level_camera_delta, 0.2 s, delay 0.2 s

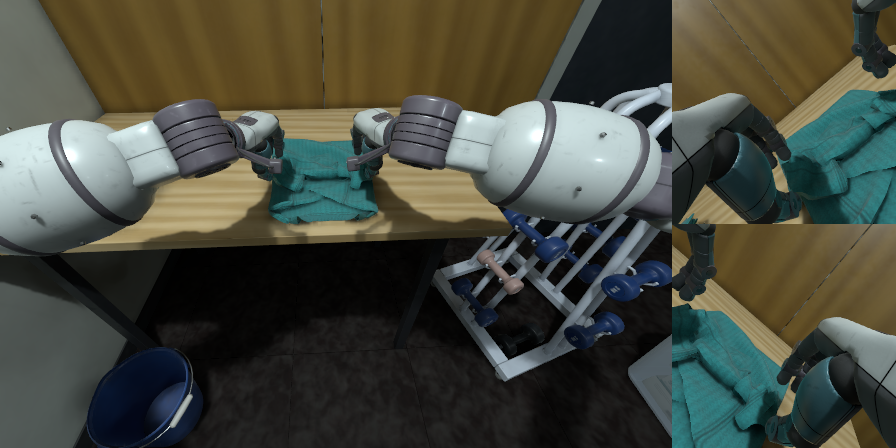R 67 324 545, -2 90 43, -25 -42 87, 42, tips 21 26 153, 30 89 155, 6 89 154. L -145 325 535, -1 90 44, -17 43 -89, 42, tips 21 -27 153, 30 -89 154, 6 -89 155. Base. Head -3 44. Camera 432, 0 70 72, 100 0 0

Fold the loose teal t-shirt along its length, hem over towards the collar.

R499481510485500499499t500500500i500500500 L500481510486500499499t500500500i500500500m500500500 B500500500
